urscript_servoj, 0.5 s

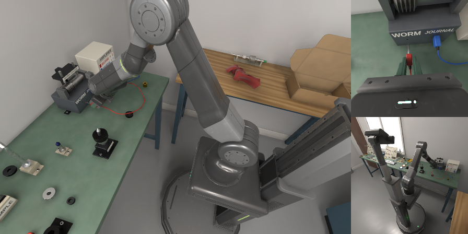R joints 5 49 83 21 11 -26, 696 -106 54, 60 1 -80, 2 -100 0, 15. Torso joints 482. Base. Camera 228 347 662, 10 -64 -76, -96 -27 10
servoj([0.0938, 0.8599, 1.4562, 0.3590, 0.1929, -0.4454])
rq_move(220)
set_torso([0.482])
set_base([0.000, 0.000, 0.0000])

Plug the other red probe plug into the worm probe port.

servoj([0.0799, 0.8952, 1.3937, 0.2563, 0.2144, -0.3248])
rq_move(255)
set_base([0.000, 0.000, 0.0003])
